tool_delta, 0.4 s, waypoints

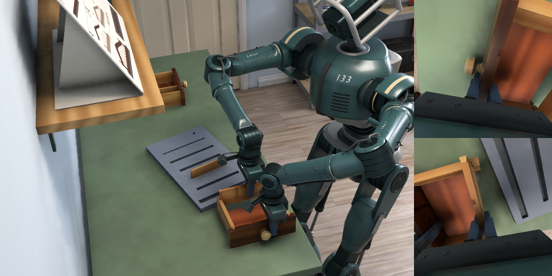R 63 1212 1388, -1 100 0, -28 0 96, 8. L 120 1251 1253, -1 100 1, -28 -1 96, 16. Base. Camera 1281, -4 58 81, 100 6 0

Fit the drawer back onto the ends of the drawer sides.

R499499518499499500492 L500500500500500500484 B500500500
